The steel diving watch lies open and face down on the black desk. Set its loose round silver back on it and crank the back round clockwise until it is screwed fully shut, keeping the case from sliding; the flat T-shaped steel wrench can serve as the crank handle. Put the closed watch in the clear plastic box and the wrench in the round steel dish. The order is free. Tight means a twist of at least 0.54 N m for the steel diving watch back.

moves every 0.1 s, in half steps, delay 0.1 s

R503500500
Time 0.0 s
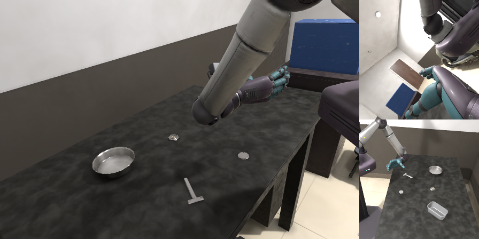C529 R557558418544491590589488456096t515488623i521606624m504606625r487607622l472604602e543498345

Rm500498500
Ri498500500m500481499r500489501l500498501
R502498499i496500500m500456485r500458494l502476507
Ri495500500m502444462r502436467l506446496
Rm502458456r503448447l507438468
Ri498500500m502481468r502476456l504462454
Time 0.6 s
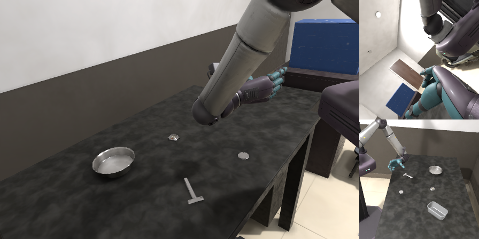C529 R557558418544491590589488456073t515488623i516605624m505548592r489543592l477551598e543498345

Rl502488462
Rm500499494l500500484
Rt500501500i500499500m500500495r500501495l501500494
R491498491496498508500t500511501i499489501
R475496479489496523500t500514501i500488501
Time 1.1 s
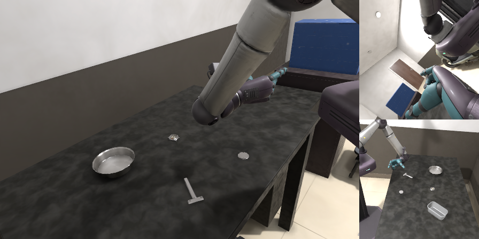C529 R556558417543493590589490456062t515494624i515598625m506543574r490541567l479539560e543497345

R460494467477494541500t500514499i500485495r500500499
R453490462466492556500t500511493i500487488
R452488463456490566500t500513485i500486483
R456488465449490573500t501511485i501489488e589366542
R461488469444492577500t501511489i501490494
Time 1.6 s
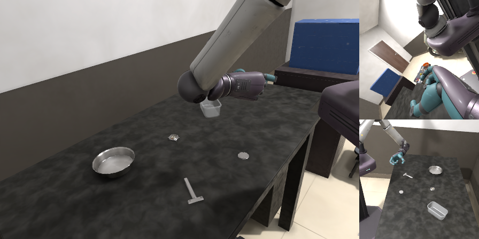C529 R546558410533531589591516461032t516514612i516577609m506543574r490540566l479539559e555475347

R464486474443494579500t500505497i500499500
R465488475442496578500t501515495i502489496m500500498r500500497l500501498
R467490474442498578500t500505498i501495498m501500500r500500499l500501500
R467492474440500577500t501511496i502488495m500500498r500500498l500500499
R468492476440504577500t500497501i499503502m500500501r500500501l500499502
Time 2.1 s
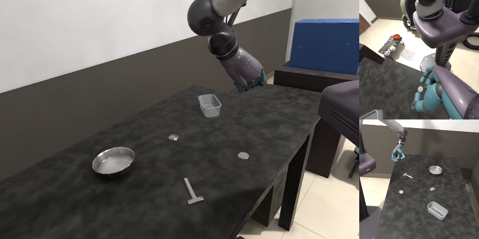C529 R537558403497576565572547449014t517526605i518566605m506543573r490540565l479540558e581452360

R465494475437508574500t500501500i500498500m499500500r501500500l500499500e593460542
R464496474436510572500t500495502i499506503m500500502r500500501l500500501e575472537
R464498477442512563500
R468498479453514551500
R472502481461516538500
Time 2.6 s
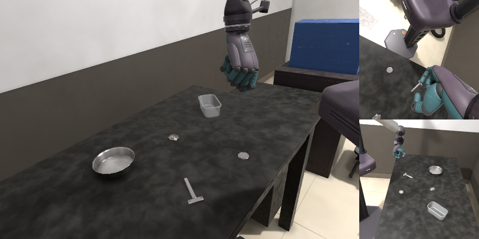C529 R527557397458585531541548423018t517524607i517570608m506543574r490540566l478539559e597446368

R472504481463516531500e504502534
R460512472458526530500e496508550
R443522457449542529500e486518574
R433536450444554525500e480526593
R434546451446556517500e479538615
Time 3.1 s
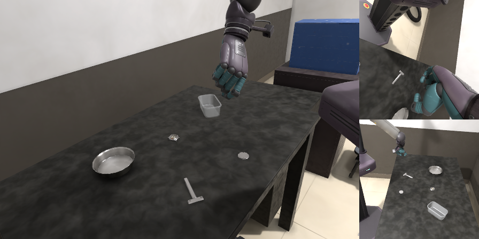C529 R516561389444582516510525404018t517523607i517570608m506543574r490540566l478539559e596448380

R442554456450554513500e487554641
R455556464457550508500e501570661
R466554470463546507500e515592673
R473552475466542504500e527622684
R473554475470542502500e533660688
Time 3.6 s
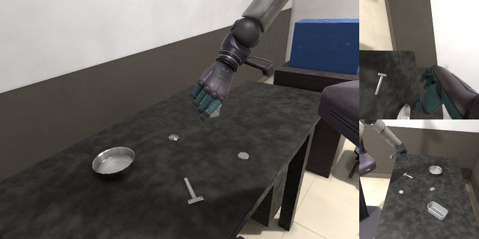C529 R504575381445582511469492405018t517523607i517570608m506543574r490540566l478539559e596464413

R468568476470554489500
R465586475471568474500e484698626
R468602476473574458500e438646558
R468608479475576451500e405588501
R473614482476574449500e395562476
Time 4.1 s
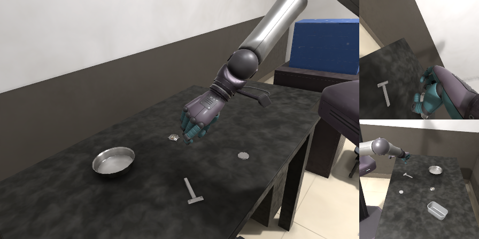C529 R499593377470594514428487432018t517523607i517570608m506543574r490540566l478539559e590498436

R479618488474568450500e407568475
R488612494475558461500
R493600497477546475500
R499582498485530489500
R502562499490518497500e502582516
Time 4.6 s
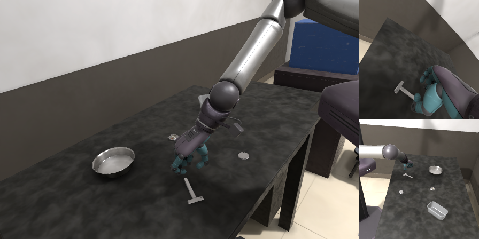C529 R496617376500600502405501468018t517523607i517570608m506543574r490540566l478539559e577515434

R502538499
hold
hold
hold
hold
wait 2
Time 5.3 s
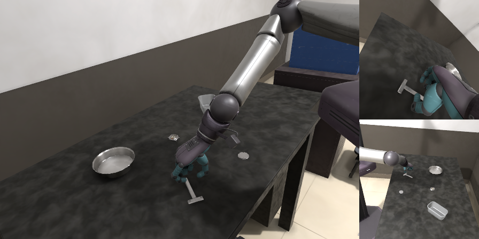C529 R496622376500600500404500471018t517523607i517570608m506543574r490540566l478539559e578522436

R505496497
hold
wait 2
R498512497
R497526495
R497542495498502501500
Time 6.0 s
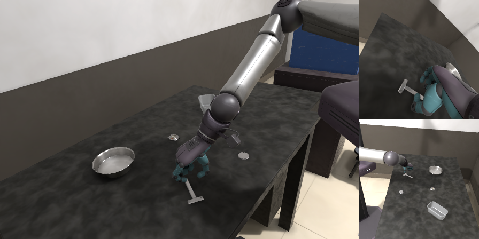C529 R496623376500600500404500471018t517523607i517570608m506543574r490540566l478539559e577523435

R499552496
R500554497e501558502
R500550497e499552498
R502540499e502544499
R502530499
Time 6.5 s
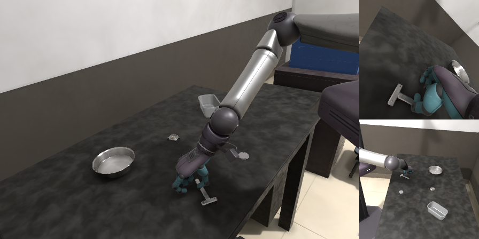C529 R496634375500600499404500472018t517523607i517570608m506543574r490540566l478539559e577534435

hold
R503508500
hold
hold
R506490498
